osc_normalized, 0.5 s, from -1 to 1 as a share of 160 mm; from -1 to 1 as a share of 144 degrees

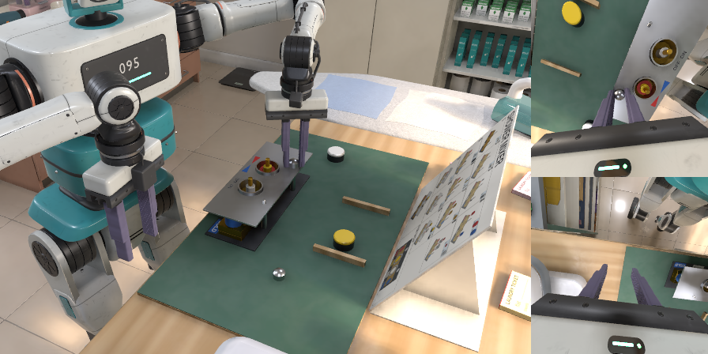R 374 -204 173, 0 0 -100, -21 98 0, 56. L 372 245 97, 0 0 -100, -74 -68 0, 24. Base. Camera 944 -594 762, -50 65 -57, 79 62 0

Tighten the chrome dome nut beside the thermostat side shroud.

[0.000, 0.000, 0.000, 0.000, 0.000, 0.000, 0.12, 0.000, 0.000, 0.000, 0.000, 0.000, 0.048, 0.39, 0.000, 0.000, 0.000]
